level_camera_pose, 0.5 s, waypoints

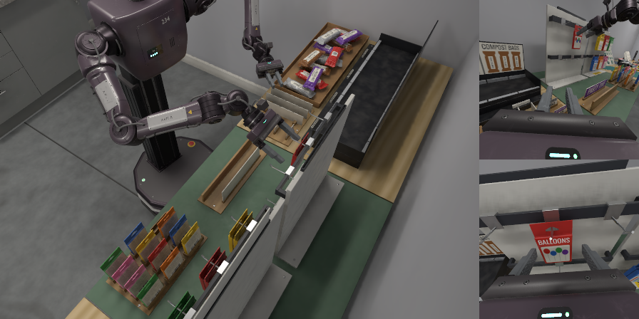R 143 818 635, 76 43 -50, -55 0 -84, 90. L 151 975 1095, 28 6 -96, -96 0 -28, 26. Base. Camera 1153, 0 81 59, 100 0 0
R536705409576543450445500416090 L538744524528506404404500472026 B500500500

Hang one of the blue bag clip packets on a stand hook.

R496720400576542450445500416090
